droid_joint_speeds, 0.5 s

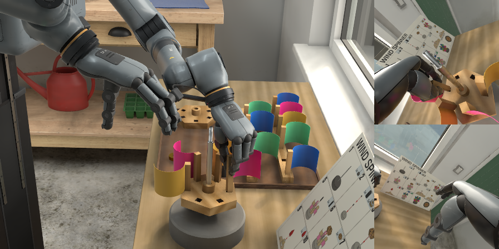R joints 53 124 -59 134 -108 30 -131, 466 -295 379, 22 1 -98, 97 6 22, 96, tips 17 -13 122, 29 106 123, 6 107 125, -18 107 121. L joints 27 24 -52 100 16 -60 33, 554 -29 159, 5 -5 -100, -85 52 -7, 0, tips 16 -36 124, 24 -57 124, 6 -45 64, -14 -43 56. Torso joints 780. Base. Camera 828 -1047 812, -31 83 -47, 93 36 2

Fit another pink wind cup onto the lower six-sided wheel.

[0.00, 0.00, 0.00, 0.00, -0.01, 0.00, 0.00, 0.00, 0.000, 0.000, 0.000, 0.000, 0.000, 0.000, 0.000, 0.000, 0.000, 0.000, 0.000, 0.000, -0.14, -0.15, -0.01, 0.01, -0.51, -0.31, 0.56, 1.00, 0.000, 0.000, 0.000, 0.000, 0.000, 0.000, 0.000, 0.000, 0.000, 0.000, 0.000, 0.000, 0.001, 0.000, 0.000, 0.000]
